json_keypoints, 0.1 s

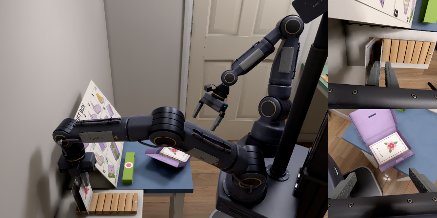R 323 -50 141, 22 52 -83, 92 -39 0, 110. L 538 481 126, -6 -4 -100, -85 -53 7, 10. Base. Camera -30 903 880, 42 -71 -56, -86 -52 1
{"right": {"points": [297.0, -111.9, 240.7, 263.5, -24.6, 141.3, 383.2, -75.3, 141.4]}, "left": {"points": [545.3, 485.0, 245.3, 524.8, 472.6, 126.7, 550.5, 488.5, 124.5]}, "base": [0.0, 0.0, 0.000]}

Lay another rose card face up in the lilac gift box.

{"right": {"points": [296.9, -111.7, 240.7, 263.4, -24.5, 141.3, 383.1, -75.1, 141.5]}, "left": {"points": [544.9, 484.8, 245.2, 528.9, 475.0, 126.3, 546.0, 485.6, 124.8]}}
